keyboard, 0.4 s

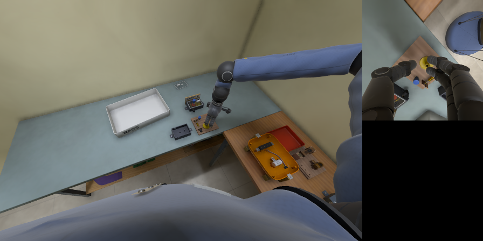R 189 720 469, -1 100 0, -47 0 -88, 23, tips 0 -26 176, 15 20 177, -15 20 177. Base. Head 3 57. Camera 1609, 0 84 55, 100 0 0

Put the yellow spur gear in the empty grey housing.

> a21 f3 s2 x3 thumb 0 0 1 index 0 2 1 middle 0 2 1
